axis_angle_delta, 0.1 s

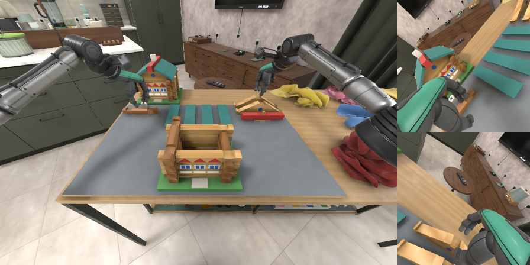R 776 -281 104, 0 1 -100, 100 0 0, 33, tips 14 22 124, 24 71 126, 7 71 125, -10 40 66, -21 39 60. L 666 230 110, -2 0 -100, -93 36 2, 32, tips 15 -23 124, 24 -71 126, 7 -70 125, -10 -40 66, -22 -40 59. Base. Head 0 29. Camera 198 0 377, 73 0 -68, 0 -100 0

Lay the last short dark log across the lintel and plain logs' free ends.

right position: 0.0 0.0 0.0; gripper: 3.3; thumb: 0.0 -0.1 0.0; index: 0.0 -0.1 0.0; middle: 0.0 -0.1 0.0; ring: 0.0 0.0 0.0; little: 0.0 0.0 0.0
left position: 3.4 2.4 -1.5; rotation: 0.00 -0.05 1.00 10.5; gripper: 3.2; thumb: 0.0 0.0 0.0; index: 0.0 0.0 0.0; middle: 0.0 0.0 0.0; ring: 0.0 0.0 0.0; little: 0.0 0.0 0.0
base: 0.0 0.0 0.0
head: -0.1 0.1
